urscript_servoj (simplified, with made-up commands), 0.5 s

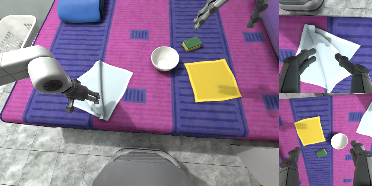R joints 139 49 -91 112 108 -98 -26, 646 -205 350, 0 0 -100, 0 100 0, 126, tips 0 -75 146, 12 74 147, -12 74 147. L joints 120 76 -111 127 -102 72 142, 475 269 85, 2 -3 -100, 2 100 -3, 48, tips 0 33 145, 12 -32 146, -12 -32 147. Torso joints 26. Camera 331 7 599, 34 5 -94, 6 -100 -3
right: servoj([2.4243, 0.8554, -1.5894, 1.9547, 1.8844, -1.7149, -0.4498])
right: rq_move(0)
right: set_thumb([0.000, -0.075, 0.146])
right: set_index([0.012, 0.074, 0.147])
right: set_middle([-0.012, 0.074, 0.147])
left: servoj([2.0958, 1.3226, -1.9446, 2.2158, -1.7803, 1.2543, 2.4710])
left: rq_move(157)
left: set_thumb([0.000, 0.033, 0.145])
left: set_index([0.012, -0.032, 0.146])
left: set_middle([-0.012, -0.032, 0.147])
set_torso([0.026])

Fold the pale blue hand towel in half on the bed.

right: servoj([2.4258, 0.8549, -1.5884, 1.9547, 1.8853, -1.7163, -0.4492])
left: servoj([2.1160, 1.3977, -1.9323, 1.8732, -1.6300, 1.2032, 2.5999])
left: rq_move(158)
left: set_middle([-0.012, -0.033, 0.147])
